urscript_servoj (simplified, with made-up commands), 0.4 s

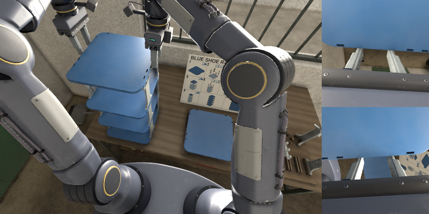R joints -41 53 9 42 -18 100 -42, 469 130 466, -4 4 -100, 100 -1 -4, 50. L joints 8 20 -7 62 -16 95 -106, 470 406 470, -4 -3 -100, -100 0 4, 50. Torso joints 574. Base. Camera 42 17 834, 53 12 -84, 22 -98 0
right: servoj([-0.7175, 0.9276, 0.1565, 0.7341, -0.3058, 1.7374, -0.7401])
right: rq_move(140)
left: servoj([0.1340, 0.3522, -0.1212, 1.0763, -0.2827, 1.6655, -1.8499])
left: rq_move(139)
set_torso([0.574])
set_base([0.000, 0.000, 0.0000])

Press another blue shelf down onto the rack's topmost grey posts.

right: servoj([-0.7171, 0.9259, 0.1606, 0.7519, -0.2965, 1.7076, -0.7269])
left: servoj([0.1345, 0.3525, -0.1164, 1.0913, -0.2659, 1.6605, -1.8432])
set_base([0.000, 0.000, 0.0001])
